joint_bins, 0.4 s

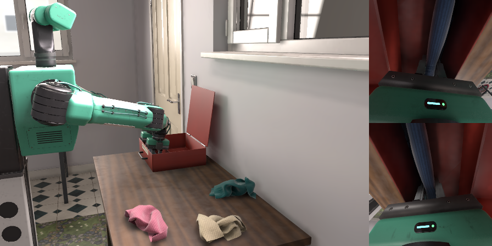R joints 73 -22 -103 48 93 -78 -20, 515 252 29, -17 0 -98, 98 0 -17, 22. L joints 49 59 -67 98 74 -88 -54, 514 383 30, -17 0 -98, -98 -1 17, 21. Torso joints 685. Base. Camera 130 -1332 618, 32 92 -23, 94 -33 -2

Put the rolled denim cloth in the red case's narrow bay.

128 127 129 122 127 128 124 91 129 126 129 124 127 129 125 94 128 128 128 128
